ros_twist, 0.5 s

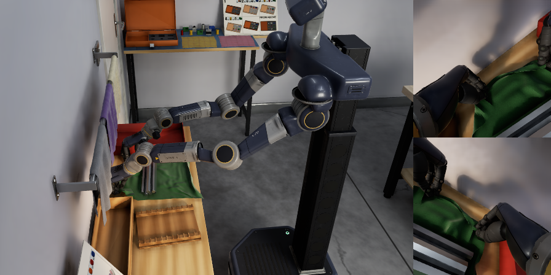R 698 -126 18, 20 16 -97, 98 0 20, 0, tips 15 37 125, 22 50 126, 4 51 126, -13 55 121, -28 50 109. L 734 37 16, 3 -17 -99, -98 18 -6, 0, tips 15 -39 125, 22 -51 126, 4 -51 125, -13 -48 122, -28 -50 109. Base. Camera 557 1322 1057, -11 -83 -54, -99 12 1

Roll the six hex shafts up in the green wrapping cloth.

right_twist: {linear: {x: -0.002, y: 0.000, z: 0.008}, angular: {x: -0.02, y: 0.02, z: 0.02}}
right_gripper: {position: 0.000}
right_thumb: {thumb_x: 0.003, thumb_y: 0.028, thumb_z: -0.012}
right_index: {index_x: -0.004, index_y: -0.015, index_z: -0.006}
right_middle: {middle_x: 0.001, middle_y: -0.008, middle_z: -0.004}
right_ring: {ring_x: 0.000, ring_y: -0.014, ring_z: 0.000}
right_little: {little_x: 0.000, little_y: 0.000, little_z: 0.000}
left_twist: {linear: {x: -0.004, y: 0.002, z: 0.009}, angular: {x: 0.00, y: -0.01, z: 0.01}}
left_gripper: {position: 0.001}
left_thumb: {thumb_x: 0.002, thumb_y: -0.028, thumb_z: -0.010}
left_index: {index_x: -0.003, index_y: 0.014, index_z: -0.006}
left_middle: {middle_x: 0.000, middle_y: 0.004, middle_z: -0.004}
left_ring: {ring_x: 0.000, ring_y: 0.000, ring_z: 0.000}
left_little: {little_x: 0.000, little_y: 0.000, little_z: 0.000}
cmd_vel: {linear: {x: 0.000, y: 0.000}, angular: {z: 0.000}}
